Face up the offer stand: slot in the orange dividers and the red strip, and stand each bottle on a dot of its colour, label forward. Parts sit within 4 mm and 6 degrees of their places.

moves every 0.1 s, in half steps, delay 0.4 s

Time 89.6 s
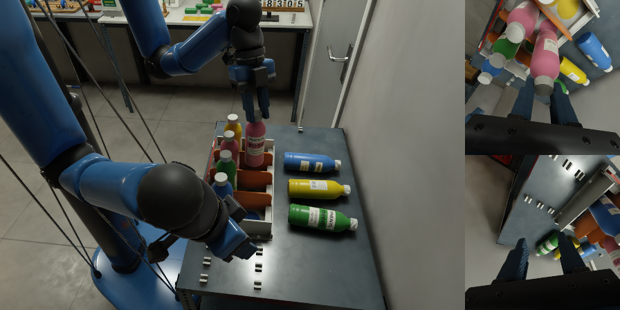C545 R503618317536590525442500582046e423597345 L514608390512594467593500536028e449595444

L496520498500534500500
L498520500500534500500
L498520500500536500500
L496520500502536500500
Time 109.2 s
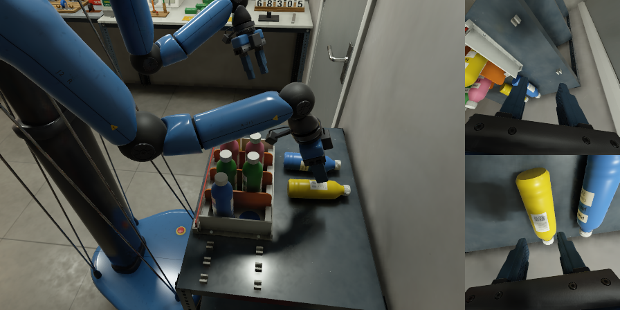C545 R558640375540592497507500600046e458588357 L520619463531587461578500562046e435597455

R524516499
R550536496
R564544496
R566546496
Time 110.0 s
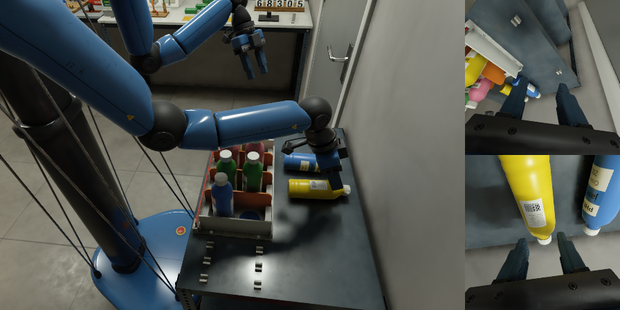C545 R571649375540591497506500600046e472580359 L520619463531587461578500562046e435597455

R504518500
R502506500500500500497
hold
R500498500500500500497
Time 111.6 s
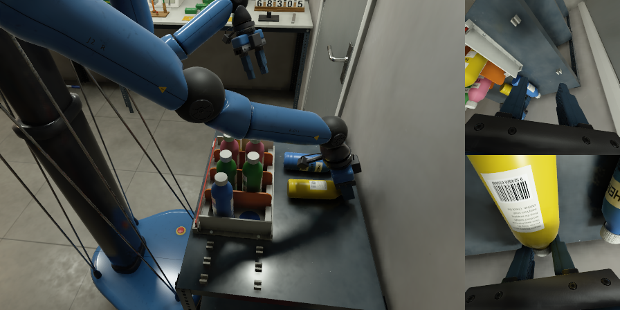C545 R578659375540591497506500600029e484570361 L520619463531587461578500562046e435597455

R484438500502500516500
R476418501503500522500
R464416502501500526497
R454422503502500532500
R446430504502500536500
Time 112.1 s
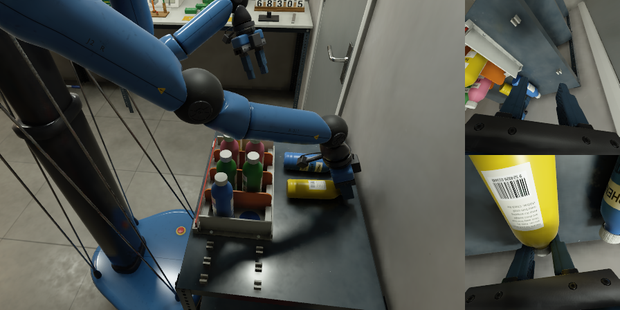C545 R577655375537593498506500600028e481573360 L520619463531587461578500562046e435597455

R442438503502502536500
R438450503502500536500
R448462502502500530500
R460470503501500524500
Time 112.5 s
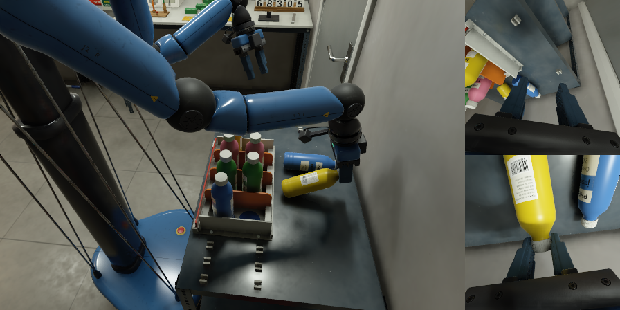C545 R568638375516599499506500600028e481573359 L520619463531587461578500562046e435597455

R478482501
hold
hold
hold
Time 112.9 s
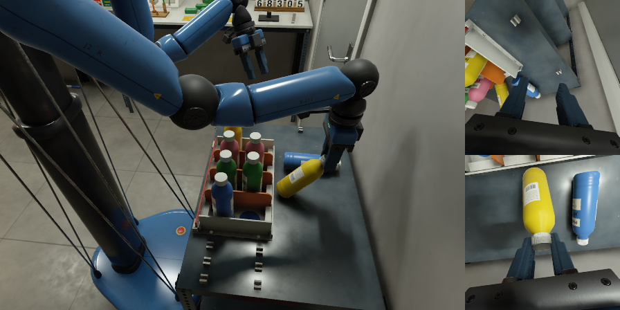C545 R556629376493600500506500600028e482572359 L520619463531587461578500562046e435597455

R500498500500500502490
R500498500500500502490
R500498500500500500490
R498496500500498498500
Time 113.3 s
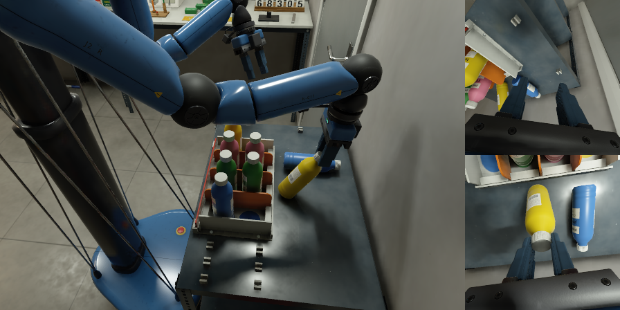C545 R554628376489599500506500600028e482572359 L520619464531587461578500562046e435597455

R492488501499490492500
R484476502501480488500
R478466503502474484500
R474462505502470482500
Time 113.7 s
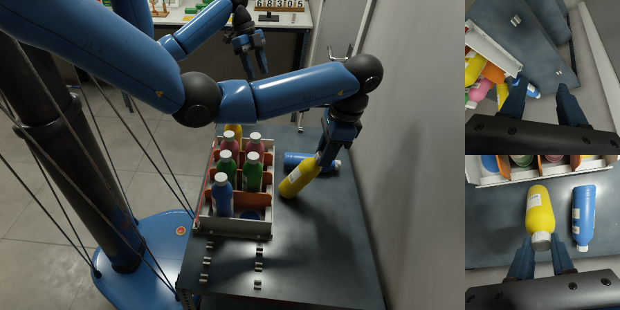C545 R554627376490599500506500600028e482572359 L520619463531587461578500562046e435597455

R472462505502468480500
R474464505504468481500
R476464505506468481500
R477464507506466483500
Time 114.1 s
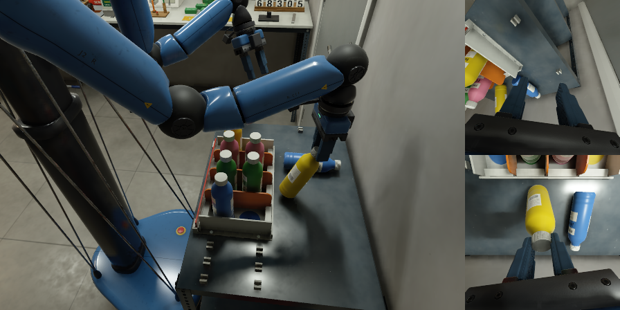C545 R551622376500600500490500599028e476578359 L520619463531587461578500562046e435597455

R475466509506466483500
R475470513508466485500
R474472517509466487500
R476472521509464489500
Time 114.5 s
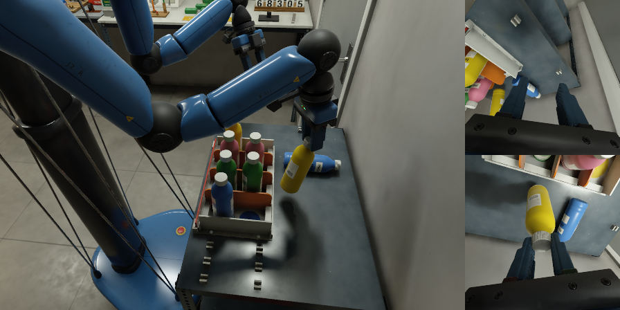C545 R545613378516598506462500593028e463586357 L520619463531587461578500562046e435597455

R477476527507464491500
R477480531505464493500
R476486537505462495500
R479490541506462497500
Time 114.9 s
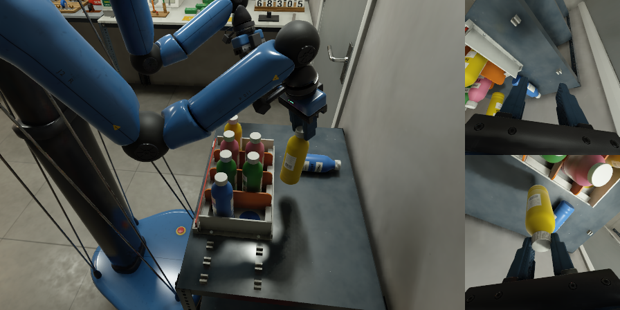C545 R540607381524595518439500579028e457589355 L520619463531587461578500562046e435597455

R479492545502462498500
R480494549500462498500
R478496553500462500500
R474498553500464502500
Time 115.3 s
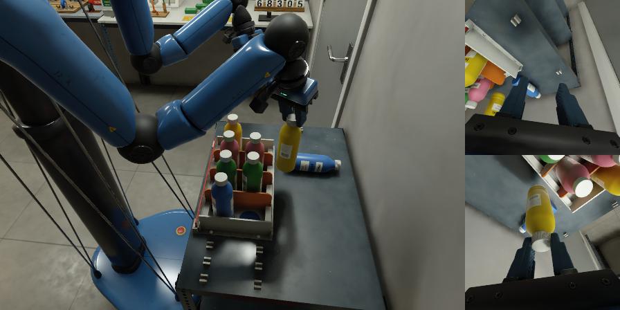C545 R535604389521594529419500559028e455590355 L520619463531587461578500562046e435597455

R457496561502472500500
R437496566502482500500
R436496552500494500500
R448498534500504500500
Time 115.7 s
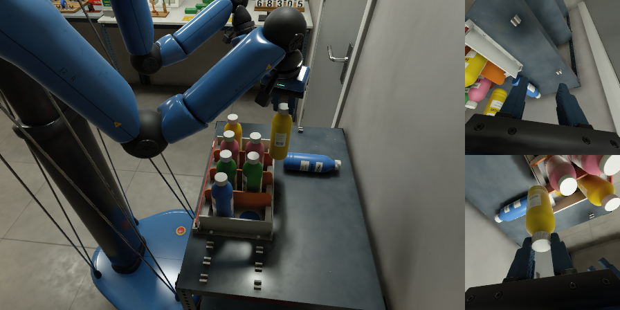C545 R530604401512594533406500534028e457589359 L520619463531587461578500562046e435597455

R472498515
hold
R502498500
hold
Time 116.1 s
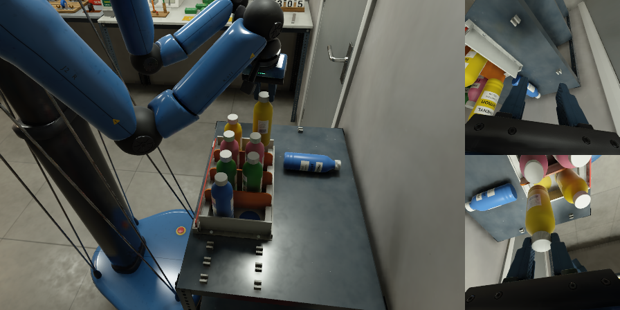C545 R517604412510593534404500528028e451591361 L520619464531587461578500562046e435597455

R500498500
hold
hold
R496496500
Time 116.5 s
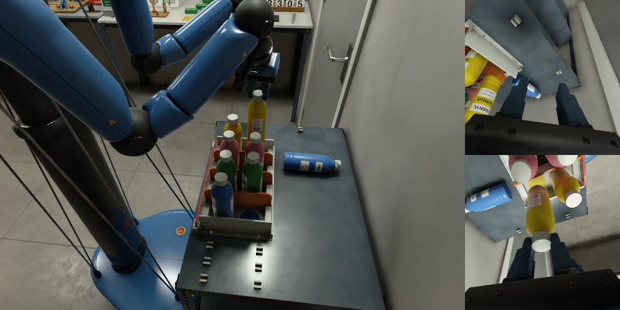C545 R517604413510593535404500528028e450591361 L520619463531587461578500562046e435597455

R498498500
hold
hold
hold
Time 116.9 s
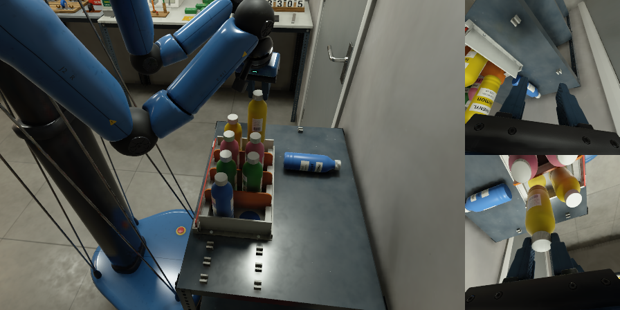C545 R516604413510593535404500528028e450591361 L520619464531587461578500562046e435597455

R498506500500490500500
R496514500500478500500
R498520498500470500500
R498522498500468500500
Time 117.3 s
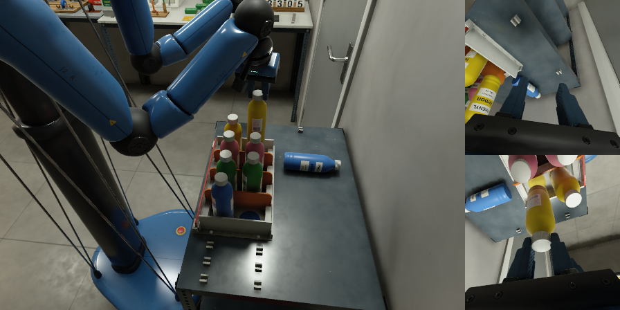C545 R516604413510593535404500528028e450591361 L520619463531587461578500562046e435597455

R498524498500466500500
R496524500500466500500
R496524500500464500500
R496524498500464500500
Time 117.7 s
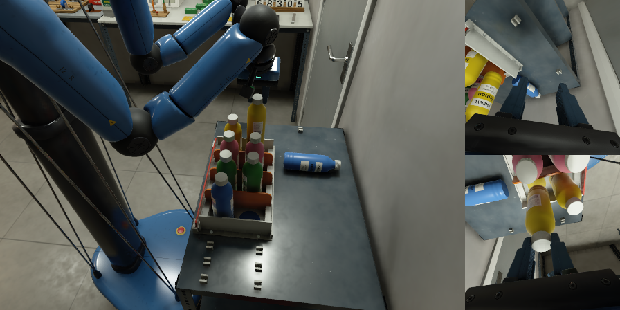C545 R516608413504593536401500511028e450591361 L520619464531587461578500562046e435597455

R496524498500466500500
R498524498498466500500
R498522498500470498500
R498520498500476498500
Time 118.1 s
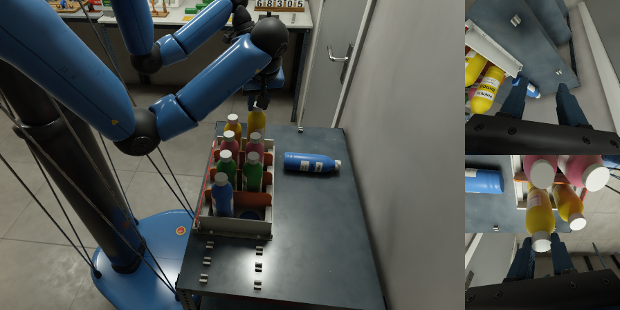C545 R515613413494593536401500484028e452590361 L520619463531587461578500562046e435597455

R498520498500482500500
R498516498500488500500
R498516498500494500500
R498516500500498500518
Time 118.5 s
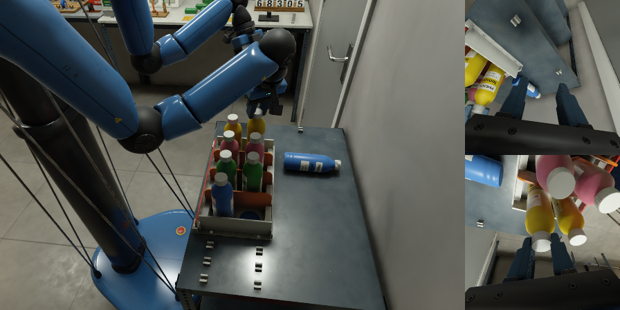C545 R515620413486593533409500459028e454589362 L520619463531587461578500562046e435597455

R500510500
hold
hold
hold
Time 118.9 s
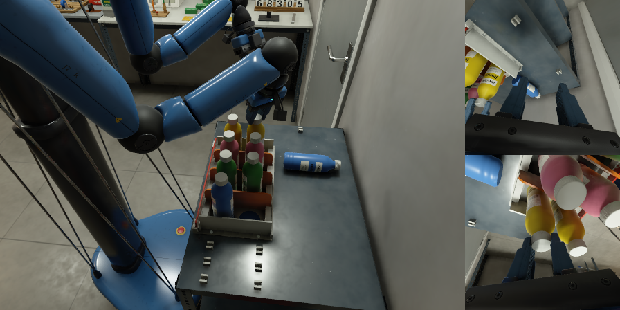C545 R514623413484593532411500454028e454589362 L520619463531587461578500562046e435597455

hold
hold
hold
hold
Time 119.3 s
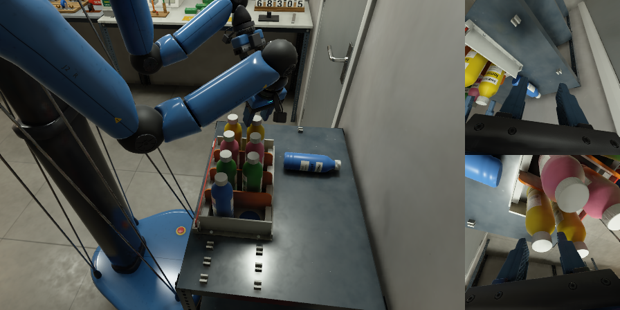C545 R515624413484593532411500454046e454589362 L520619463531587461578500562046e435597455

R500500500500510500500
R500502498498520500500
R500502498498528500500
R502500500500530500500
R502500500500532500500
R502502498500534500500
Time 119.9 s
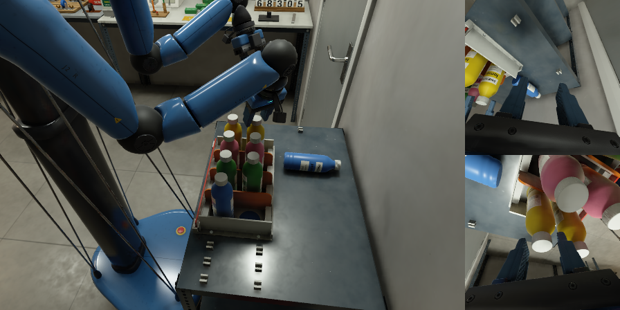C545 R515624412485593532409500458046e453590361 L520619464531587461578500562046e435597455

R500502498500532500500
R500502498498532500500
R502500500498532498500
R502502500500530498489
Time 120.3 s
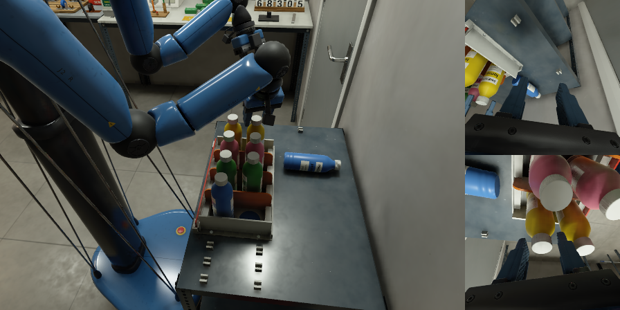C545 R515625412493594534402500481046e449592360 L520619463531587461578500562046e435597455

R500502498500524500500
R500500498500516500500
R500500500500508500500
R500500500
